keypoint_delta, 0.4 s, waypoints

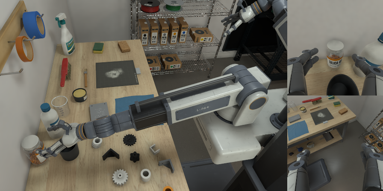R 456 501 1037, -66 73 17, 24 0 97, 126, tips 0 -75 146, 12 74 147, -12 74 147. L -340 680 431, -92 38 0, -1 0 100, 86, tips 0 52 146, 12 -51 147, -12 -51 147. Camera 817, 3 70 71, 100 -4 0

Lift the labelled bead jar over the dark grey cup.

R500500500 L437565500499500496499500505t500500500i500500500m500500500
